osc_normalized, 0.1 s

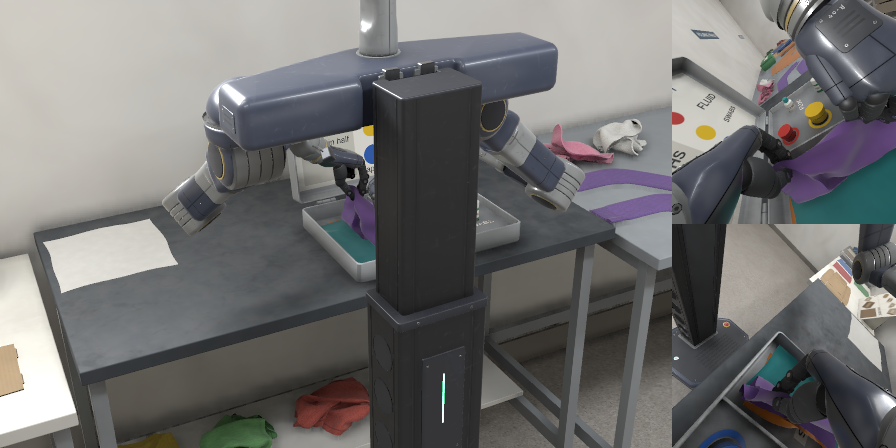R 306 -186 84, 2 -17 -98, -9 98 -17, 0, tips 15 37 125, 24 49 125, 8 49 127, -10 43 56, -22 42 51. L 465 -165 91, 1 -17 -99, -10 98 -17, 0, tips 15 -45 122, 25 -56 125, 6 -58 123, -11 -43 56, -22 -42 51. Base. Camera -1145 629 924, 81 -38 -45, -44 -90 -3

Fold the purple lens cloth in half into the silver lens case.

[0.003, 0.011, -0.013, 0.000, 0.000, 0.000, 0.99, 0.000, 0.000, 0.000, 0.000, 0.000, 0.000, 0.000, 0.000, 0.000, 0.000, 0.000, 0.000, 0.000, 0.000, 0.000, 0.002, 0.016, -0.008, 0.000, 0.000, 0.000, 0.99, 0.000, 0.000, 0.000, 0.000, 0.000, 0.000, 0.000, 0.000, 0.000, 0.000, 0.000, 0.000, 0.000, 0.000, 0.000, 0.000, 0.000, 0.000]
